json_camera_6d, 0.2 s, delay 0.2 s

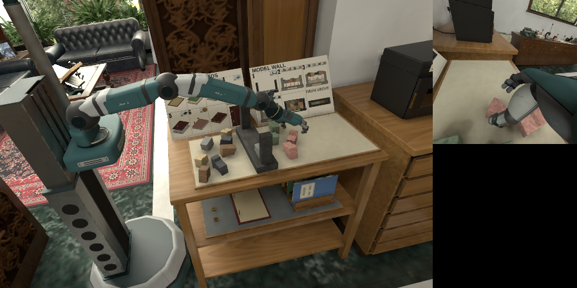R 342 -71 1122, 32 42 85, 88 20 -43, 67, tips 15 6 124, 24 88 126, 6 88 126. Base. Camera 733, -11 -80 -59
{"arm": {"position": [0.342, -0.071, 1.122], "rotation": [0.348, -0.884, 0.313, 0.882, 0.196, -0.428], "gripper": 0.067, "thumb": [0.015, 0.006, 0.124], "index": [0.024, 0.088, 0.126], "middle": [0.006, 0.088, 0.126]}, "base": [0.000, 0.000, 0.000]}

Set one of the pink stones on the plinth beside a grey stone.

{"arm": {"position": [0.344, -0.048, 1.137], "rotation": [0.346, -0.885, 0.313, 0.883, 0.194, -0.427], "gripper": 0.056, "thumb": [0.015, 0.012, 0.124], "index": [0.024, 0.084, 0.126], "middle": [0.006, 0.083, 0.126]}, "base": [0.000, 0.000, 0.000]}
